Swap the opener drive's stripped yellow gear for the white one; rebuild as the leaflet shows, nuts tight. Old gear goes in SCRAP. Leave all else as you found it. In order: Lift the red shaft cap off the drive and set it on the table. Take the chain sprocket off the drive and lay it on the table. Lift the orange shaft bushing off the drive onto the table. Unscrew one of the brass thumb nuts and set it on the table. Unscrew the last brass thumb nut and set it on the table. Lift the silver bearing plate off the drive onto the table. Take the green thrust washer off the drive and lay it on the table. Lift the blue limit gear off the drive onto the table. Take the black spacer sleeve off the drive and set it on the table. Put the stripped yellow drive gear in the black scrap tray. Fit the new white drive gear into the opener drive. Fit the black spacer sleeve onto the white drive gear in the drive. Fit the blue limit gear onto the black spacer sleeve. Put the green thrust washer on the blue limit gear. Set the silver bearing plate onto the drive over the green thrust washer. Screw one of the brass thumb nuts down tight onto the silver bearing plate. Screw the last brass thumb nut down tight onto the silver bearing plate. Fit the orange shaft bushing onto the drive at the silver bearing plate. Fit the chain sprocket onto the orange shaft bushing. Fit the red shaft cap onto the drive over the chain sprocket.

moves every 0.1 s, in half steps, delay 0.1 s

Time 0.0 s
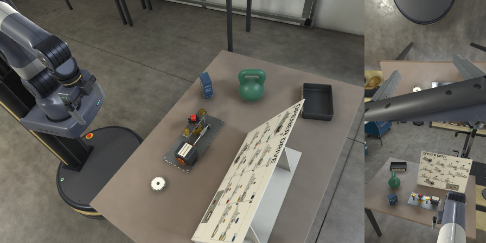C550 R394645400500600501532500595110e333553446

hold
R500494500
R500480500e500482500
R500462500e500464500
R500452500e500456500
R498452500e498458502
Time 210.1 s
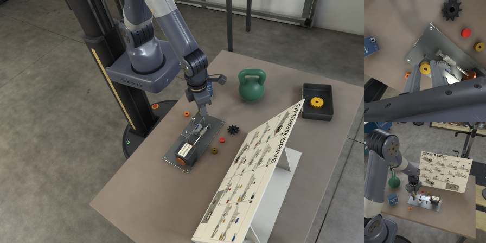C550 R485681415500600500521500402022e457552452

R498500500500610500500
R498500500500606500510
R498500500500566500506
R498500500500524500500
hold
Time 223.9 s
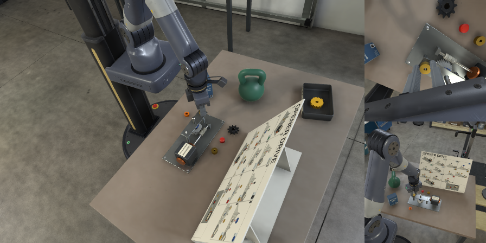C550 R485681415500600500510500400022e457552452

R498500500500610500500
R498500500500606500510
R498500500500566500506
hold
hold
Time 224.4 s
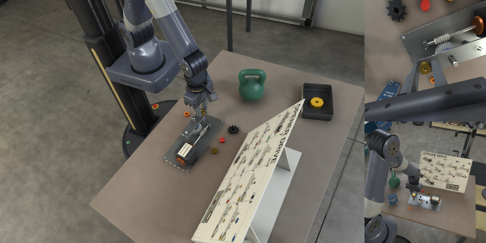C550 R484681415500600501435500424028e457552452

R500498500498492500500
R500498500500454500500
R498498502500412500500
R498500500500392500500
R500500500500390500500
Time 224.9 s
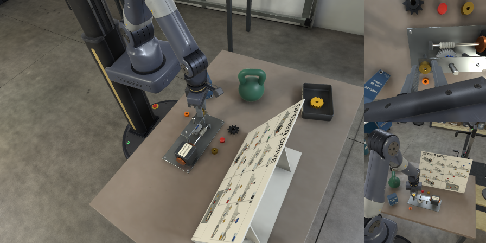C550 R484681415500600500472500404028e457552452

R500500500500388502500
R498498502500386502500
R498498502500386500500
R500500500500386500500
R500500500500388500500
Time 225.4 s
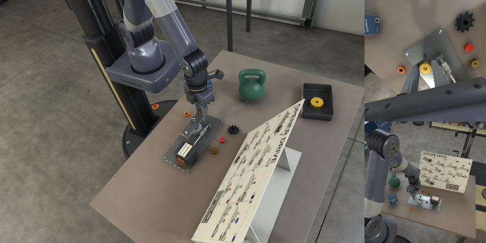C550 R484681415500600500569500427028e457552452

R500500500500386500500
R498498500500386500500
R498500500500386500500
R500500500500390502500
R500500500500390502500
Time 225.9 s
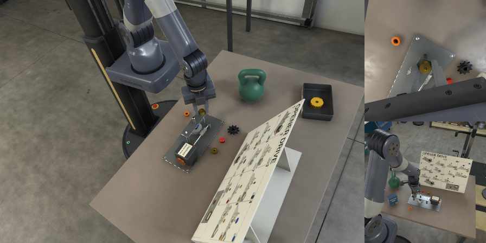C550 R484681415500600500597500524028e457552452

R500498500500388500500
R498498500500386500500
R498500502500390500500
R500500502500390502500
R500500500500388502500
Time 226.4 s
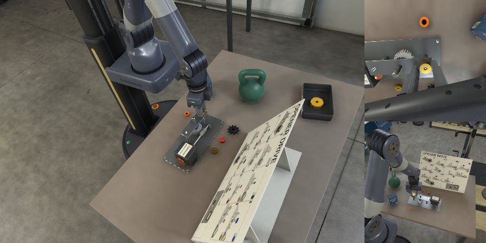C550 R484681415500600500538500592028e457552452

R500498500500388500500
R498498500500386500500
R498498500500388500500
R500500500500388500500
R500500500500388500500
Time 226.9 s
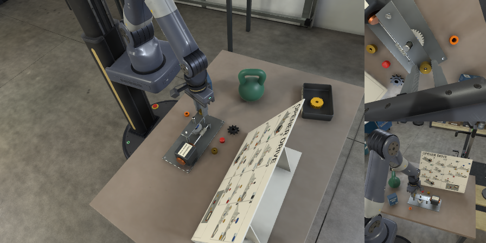C550 R484681415500600500431500572028e457552452

R500500502500390502500
R498500502500390502500
R498500500500386500500
R498498500500396500500
R500498500500434500500
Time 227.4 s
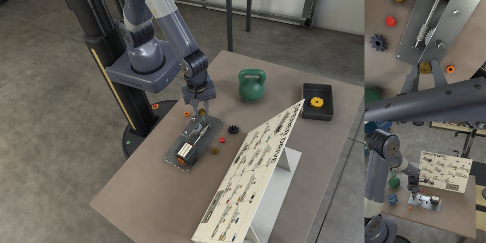C550 R484681415500600500403500477028e457552452

hold
R500500500500496500500
R498500502500500500472
hold
hold
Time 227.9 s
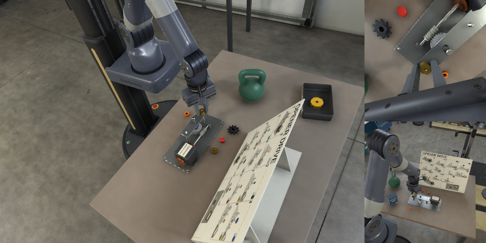C550 R484681415500600500409500459023e457552452

hold
R500498500500508500500
R500498500500540500500
R500498500500576498500
R500498500500596498500
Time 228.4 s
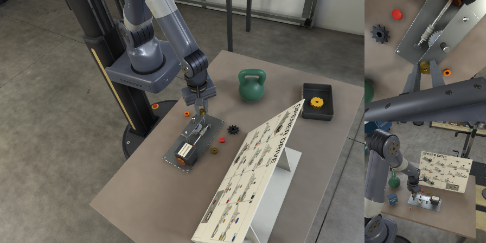C550 R485681415500600500403500477022e457552452

R498498500500600500500
R500498500500598500500
R500500500500598500500
R500500500500600500500
R500500500500600500500
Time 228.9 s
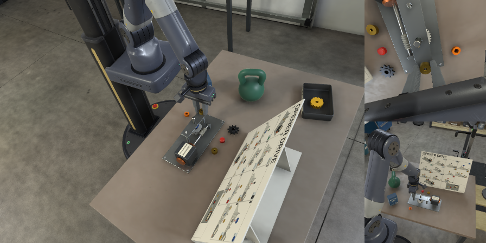C550 R484681415500600500421499561023e457552452

R500500500498598500500
R500500500498600498500
R502500500500600498500
R500500500500594498500
R500500500500560500500
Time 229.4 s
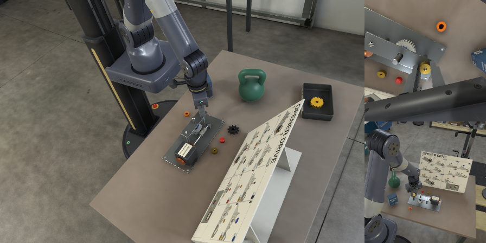C550 R484681415500600500498500600022e457552452

hold
R500500500500506500500
hold
R500500500500506500500
R500500500498518500500
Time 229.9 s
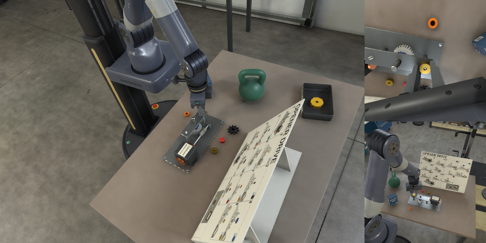C550 R484681415499600500515500599022e457552452

R498500500498528500500
R498500500500522498500
hold
R500498500500504500500
hold
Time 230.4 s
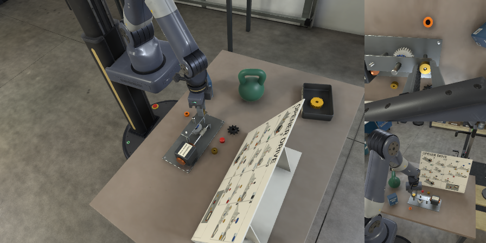C550 R484681415500600500528500596022e457552452

hold
R500498500500502500510
hold
hold
R498500500
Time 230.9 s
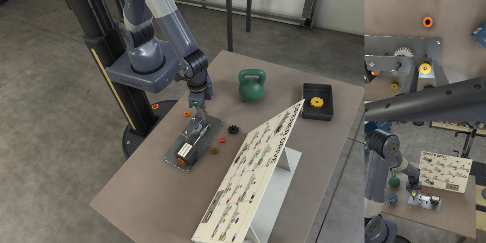C550 R485681415500600500529500596032e457552452

hold
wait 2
R500484502
R500470498500498500503
R503466478500486500500
R507474457500472500500
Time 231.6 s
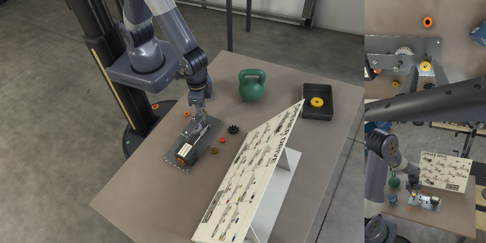C550 R485678415500600500529500596032e456551454

R513486439500466500500
R514498431500464500500
R515508427500462500500
R515512429500462500500
R514520431498462500500
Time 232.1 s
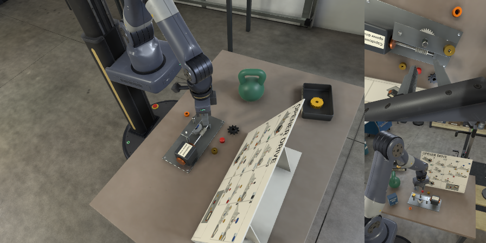C550 R488676399500600501498499600035e457555446

R514528433498462500500
R513540441500462500500
R510550453500462500500
R506552470498468500500
R502548486498474500500
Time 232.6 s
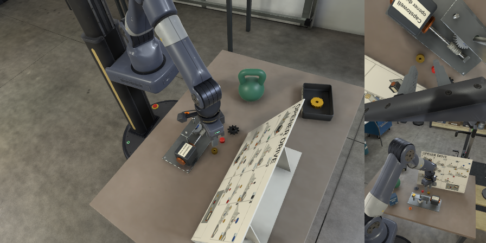C550 R492683383500600501467499594035e462567433

R500528496498484500500
hold
hold
hold
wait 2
R498498502
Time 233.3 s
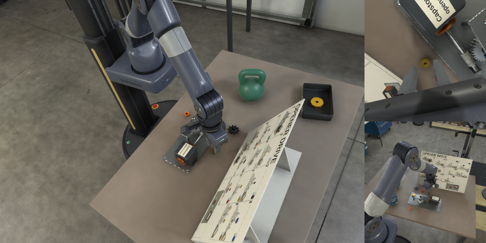C550 R492691380500600500452500588035e464571430

hold
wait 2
R500520502
R500538502
R500530502
R500510500
